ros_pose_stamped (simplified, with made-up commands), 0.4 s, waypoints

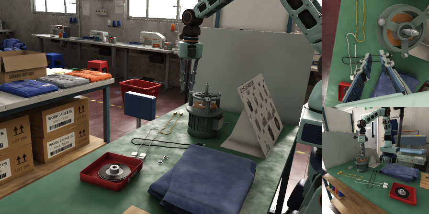R 567 -23 240, 0 0 -100, -82 -58 0, 23. Base. Camera 64 1067 520, 48 -82 -31, -86 -51 5
pose: {position: {x: 0.5669, y: -0.0226, z: 0.2400}, orientation: {x: 0.889, y: -0.459, z: 0.002, w: 0.000}}
gripper: {position: 0.0229}
base: {forward: 0.0000, left: 0.0000, turn_left: 0.000}

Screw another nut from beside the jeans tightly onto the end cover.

pose: {position: {x: 0.5585, y: 0.0304, z: 0.2218}, orientation: {x: 0.969, y: -0.246, z: 0.000, w: 0.000}}
base: {forward: 0.0000, left: 0.0002, turn_left: 0.000}
